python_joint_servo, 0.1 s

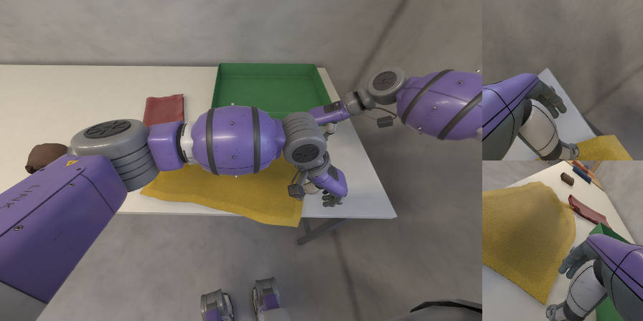R joints 78 72 -63 91 116 -58 -67, 476 -310 64, 2 6 -100, 35 93 7, 51, tips 15 14 124, 21 79 126, 4 80 126, -13 80 122. L joints 96 -5 -92 96 75 -60 -11, 282 -232 66, 2 7 -100, 35 94 7, 50, tips 15 -14 124, 21 -79 125, 4 -79 125, -13 -80 122. Torso joints 417. Base. Head -12 56. Camera 161 -15 486, 55 -12 -83, -21 -98 0
right.servo_j([1.357, 1.252, -1.103, 1.581, 2.024, -1.006, -1.165])
right.gripper.move(0.051)
right.move_thumb(0.015, 0.014, 0.124)
right.move_index(0.021, 0.079, 0.126)
right.move_middle(0.004, 0.080, 0.126)
right.move_ring(-0.013, 0.080, 0.122)
left.servo_j([1.676, -0.089, -1.604, 1.669, 1.314, -1.040, -0.195])
left.gripper.move(0.050)
left.move_thumb(0.015, -0.014, 0.124)
left.move_index(0.021, -0.079, 0.125)
left.move_middle(0.004, -0.079, 0.125)
left.move_ring(-0.013, -0.080, 0.122)
torso.move(0.417)
base.move(0.000, 0.000, 0.000)
head.move(-0.209, 0.976)

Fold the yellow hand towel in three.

right.servo_j([1.353, 1.252, -1.104, 1.584, 2.022, -1.001, -1.165])
right.move_thumb(0.014, 0.013, 0.124)
left.servo_j([1.673, -0.086, -1.607, 1.668, 1.314, -1.037, -0.203])
left.move_middle(0.004, -0.080, 0.125)
